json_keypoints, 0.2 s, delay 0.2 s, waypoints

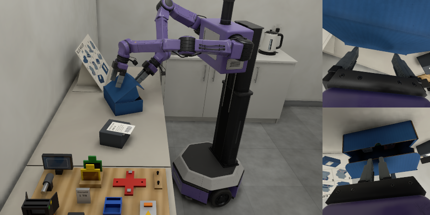R 555 -22 139, 72 9 -69, -13 99 0, 18. L 692 -1 145, 31 4 -95, -13 99 0, 94. Base. Camera 920 1481 793, -29 -83 -47, -95 30 6
{"right": {"points": [469.2, -33.1, 222.0, 557.5, -41.0, 138.9, 552.6, -3.3, 138.8]}, "left": {"points": [655.0, -6.6, 259.3, 684.8, 55.1, 145.6, 699.8, -57.7, 145.3]}, "base": [0.0, 0.0, 0.000]}

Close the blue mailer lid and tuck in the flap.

{"right": {"points": [472.2, -33.2, 207.8, 564.5, -40.5, 129.2, 559.6, -2.8, 129.1]}, "left": {"points": [660.5, -7.3, 228.2, 696.1, 55.3, 116.6, 711.0, -57.4, 116.1]}, "base": [0.0, 0.0, -0.001]}
